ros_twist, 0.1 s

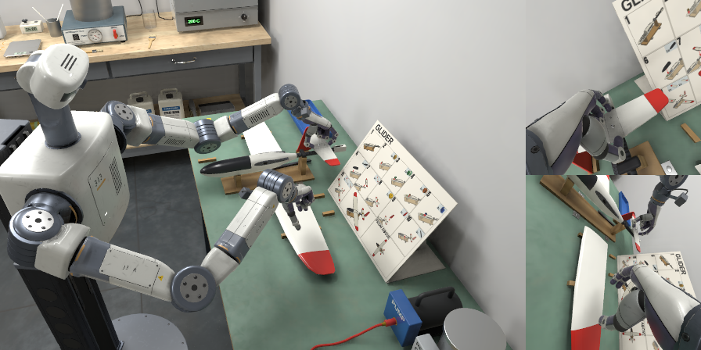R 615 122 118, 34 -6 -94, 15 99 -1, 64, tips 15 7 125, 23 86 125, 6 86 125, -10 40 66, -21 39 60. L 680 490 114, 8 -18 -98, -93 -36 -1, 34, tips 16 -14 110, 16 -80 112, 6 -45 63, -10 -43 56, -22 -41 51. Base. Camera 600 -806 1000, -8 78 -62, 100 9 -1

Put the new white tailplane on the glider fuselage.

right_twist: {linear: {x: 0.000, y: 0.000, z: 0.000}, angular: {x: 0.00, y: 0.00, z: 0.00}}
right_gripper: {position: 0.064}
right_thumb: {thumb_x: 0.000, thumb_y: 0.000, thumb_z: 0.000}
right_index: {index_x: 0.000, index_y: 0.000, index_z: 0.000}
right_middle: {middle_x: 0.000, middle_y: 0.000, middle_z: 0.000}
right_ring: {ring_x: 0.000, ring_y: 0.000, ring_z: 0.000}
right_little: {little_x: 0.000, little_y: 0.000, little_z: 0.000}
left_twist: {linear: {x: 0.000, y: 0.000, z: 0.000}, angular: {x: 0.00, y: 0.00, z: 0.00}}
left_gripper: {position: 0.037}
left_thumb: {thumb_x: -0.004, thumb_y: 0.011, thumb_z: 0.030}
left_index: {index_x: 0.000, index_y: -0.025, index_z: 0.035}
left_middle: {middle_x: 0.000, middle_y: 0.000, middle_z: 0.000}
left_ring: {ring_x: 0.000, ring_y: 0.000, ring_z: 0.000}
left_little: {little_x: 0.000, little_y: 0.000, little_z: 0.000}
cmd_vel: {linear: {x: 0.000, y: 0.000}, angular: {z: 0.00}}
